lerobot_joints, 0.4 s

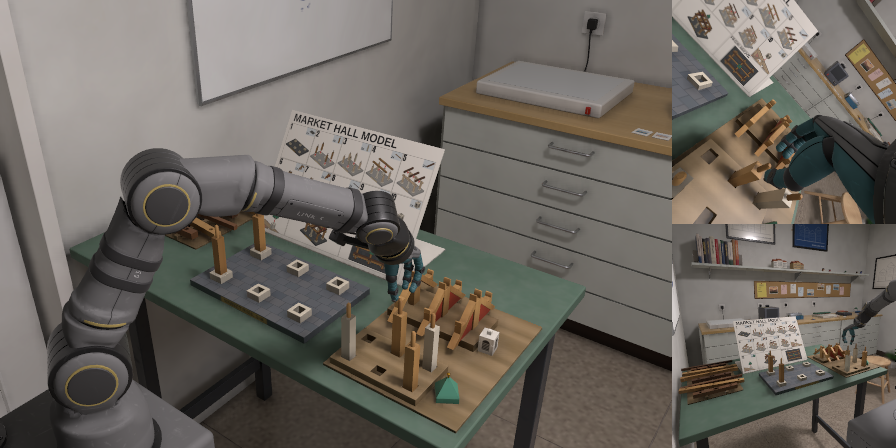R joints 31 21 1 94 30 36 -50, 529 -195 154, 0 0 -100, 100 1 0, 27, tips 12 19 105, 17 59 105, 3 59 106. Torso joints 507. Base. Camera -295 -701 803, 69 54 -48, 62 -79 0
{"j1.pos": 31.2, "j2.pos": 20.7, "j3.pos": 1.5, "j4.pos": 94.1, "j5.pos": 30.0, "j6.pos": 36.5, "j7.pos": -50.0, "grip.pos": 34, "thumb_x.pos": 12.4, "thumb_y.pos": 19.4, "thumb_z.pos": 104.8, "index_x.pos": 17.3, "index_y.pos": 58.9, "index_z.pos": 105.3, "middle_x.pos": 2.8, "middle_y.pos": 59.1, "middle_z.pos": 105.8, "t1.pos": 507.2, "forward.pos": 0.0, "left.pos": 0.0, "turn_left.pos": 0.0}

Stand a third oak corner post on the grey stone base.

{"j1.pos": 31.9, "j2.pos": 22.0, "j3.pos": 2.4, "j4.pos": 96.4, "j5.pos": 31.7, "j6.pos": 33.0, "j7.pos": -52.3, "grip.pos": 34, "thumb_x.pos": 12.6, "thumb_y.pos": 19.3, "thumb_z.pos": 104.8, "index_x.pos": 17.2, "index_y.pos": 58.9, "index_z.pos": 105.3, "middle_x.pos": 2.9, "middle_y.pos": 59.1, "middle_z.pos": 105.8, "t1.pos": 507.2, "forward.pos": 0.1, "left.pos": 0.2, "turn_left.pos": 0.0}
